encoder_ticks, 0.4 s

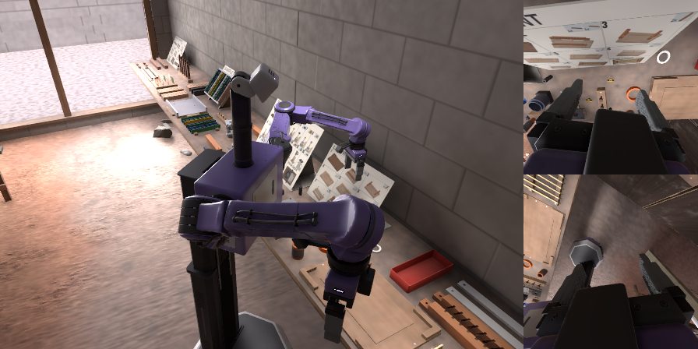R joints 159 42 26 60 79 138 124, 485 -474 557, 0 0 -100, 0 -100 0, 94. L joints 67 113 114 120 -47 -107 81, 329 500 278, 0 1 -100, 61 -79 -1, 94. Torso joints 811. Base. Camera 542 -940 1131, -35 77 -52, 91 41 -1
3859,2527,2339,2730,2946,3613,3463,94,2811,3329,3347,3413,1510,829,2965,94,811,0,0,2048

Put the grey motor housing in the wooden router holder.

3860,2527,2341,2734,2946,3612,3468,94,2814,3335,3345,3416,1510,832,2961,94,811,1,0,2146
